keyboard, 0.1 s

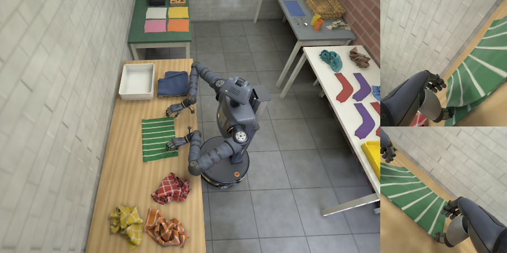R -161 1375 954, -43 89 -14, -85 -45 -28, 45, tips 15 17 124, 21 77 125, 4 77 125, -13 77 121, -28 79 109. L -152 1381 670, -51 78 -36, 83 56 4, 51, tips 15 -11 124, 21 -77 125, 4 -77 125, -12 -78 121, -28 -80 109. Base. Camera 1423, -1 85 53, 100 1 0

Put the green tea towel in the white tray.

R> a3 r8 w2 i1 q2 l2 z17 L> r8 s1 i2 l2 z13 thumb -1 -1 0
